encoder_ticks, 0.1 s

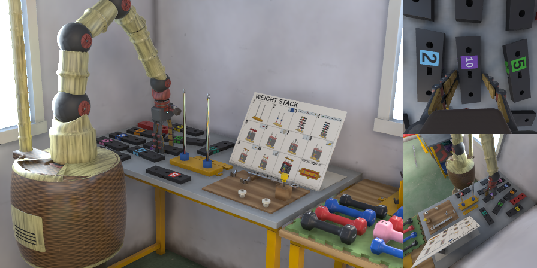R joints -4 8 44 96 0 26 -89, 546 32 744, 9 0 -100, 99 6 9, 68. Torso joints 95. Base. Camera -1257 -1561 1562, 75 58 -30, 62 -79 1
2007,2139,2551,3139,2043,2346,1033,68,95,0,0,2048

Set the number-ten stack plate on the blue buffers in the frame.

2006,2139,2551,3139,2042,2346,1035,29,95,0,0,2048
